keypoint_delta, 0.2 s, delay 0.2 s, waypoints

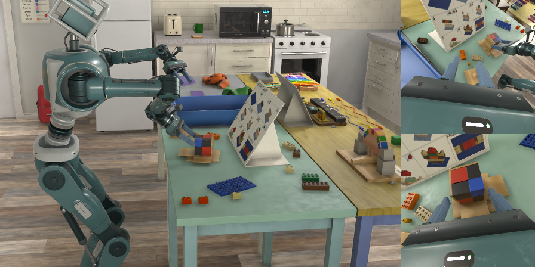R -27 723 2036, 80 60 -8, -10 1 -99, 89. L -68 548 2378, 56 56 -60, -73 0 -68, 42. Base. Camera 797, 0 32 95, 100 -1 0

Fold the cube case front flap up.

R471473501462541505462541505 L499500499502500501502500502 B500500500
